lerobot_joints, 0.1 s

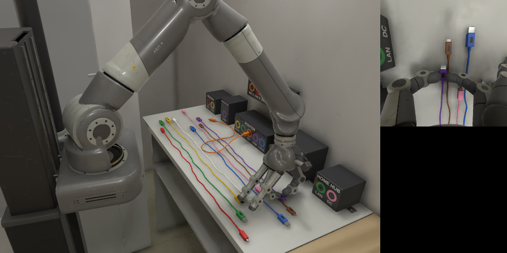R joints -19 42 -25 106 -2 42 154, 583 -61 11, -3 -20 -98, -99 -12 5, 10, tips 0 -18 158, 30 123 159, 0 14 160, -30 126 156. Torso joints 703. Camera 123 -699 648, 22 85 -47, 97 -25 0
{"j1.pos": -19.5, "j2.pos": 42.2, "j3.pos": -25.3, "j4.pos": 106.4, "j5.pos": -1.9, "j6.pos": 41.9, "j7.pos": 154.5, "grip.pos": 6, "thumb_x.pos": 0.0, "thumb_y.pos": -18.4, "thumb_z.pos": 157.8, "index_x.pos": 30.3, "index_y.pos": 122.8, "index_z.pos": 158.6, "middle_x.pos": 0.0, "middle_y.pos": 14.5, "middle_z.pos": 160.0, "ring_x.pos": -30.3, "ring_y.pos": 125.5, "ring_z.pos": 156.2, "t1.pos": 703.1}

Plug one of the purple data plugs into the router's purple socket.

{"j1.pos": -19.6, "j2.pos": 42.0, "j3.pos": -25.3, "j4.pos": 107.0, "j5.pos": -1.6, "j6.pos": 40.8, "j7.pos": 154.8, "grip.pos": 0, "thumb_x.pos": 0.0, "thumb_y.pos": -12.4, "thumb_z.pos": 154.8, "index_x.pos": 30.3, "index_y.pos": 114.8, "index_z.pos": 164.6, "middle_x.pos": 0.0, "middle_y.pos": 4.5, "middle_z.pos": 154.9, "ring_x.pos": -30.3, "ring_y.pos": 116.9, "ring_z.pos": 163.9, "t1.pos": 703.1}
